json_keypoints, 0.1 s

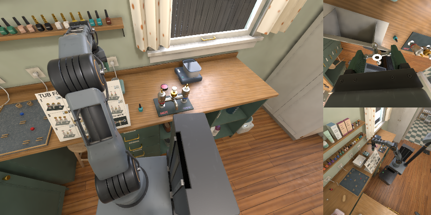R 206 -506 328, 0 0 -100, -81 -59 0, 65. Base. Head -95 52. Camera -67 91 739, -5 -61 -79, -100 9 0
{"arm": {"points": [205.9, -506.6, 448.0, 240.7, -481.4, 328.1, 171.7, -531.3, 327.9]}, "base": [0.0, 0.0, 0.000], "head": [-1.657, 0.906]}

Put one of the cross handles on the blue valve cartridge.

{"arm": {"points": [206.2, -506.6, 448.3, 236.8, -484.3, 328.4, 175.9, -528.4, 328.2]}, "base": [-37.6, 0.0, 0.001], "head": [-1.654, 0.907]}
